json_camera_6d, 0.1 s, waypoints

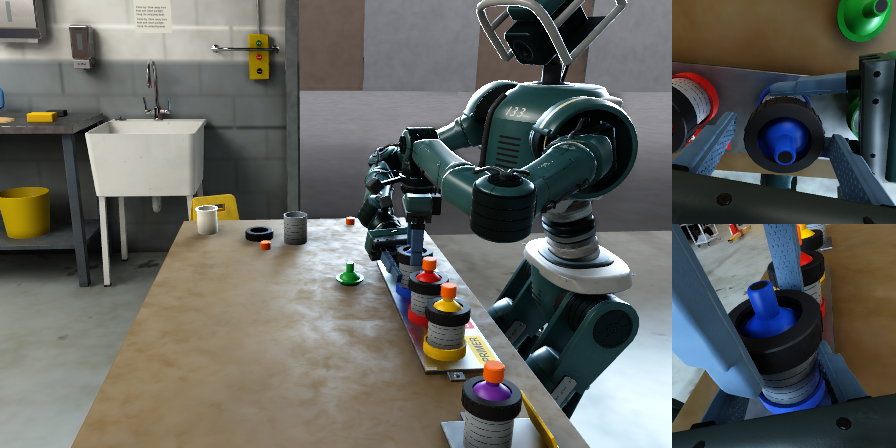R 151 96 1214, 32 59 -75, -94 9 -33, 56. L 152 52 1196, -1 96 29, 4 -29 96, 86. Base. Camera 490, 1 -96 -29
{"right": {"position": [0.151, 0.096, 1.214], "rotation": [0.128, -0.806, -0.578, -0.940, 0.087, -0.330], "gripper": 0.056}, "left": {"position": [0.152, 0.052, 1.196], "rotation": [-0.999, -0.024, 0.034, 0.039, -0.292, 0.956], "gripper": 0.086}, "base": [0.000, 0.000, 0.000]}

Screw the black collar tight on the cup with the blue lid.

{"right": {"position": [0.152, 0.097, 1.215], "rotation": [0.126, -0.802, -0.583, -0.943, 0.086, -0.323], "gripper": 0.047}, "left": {"position": [0.152, 0.053, 1.196], "rotation": [-0.972, 0.057, -0.230, -0.236, -0.287, 0.928], "gripper": 0.046}, "base": [0.000, 0.000, 0.000]}
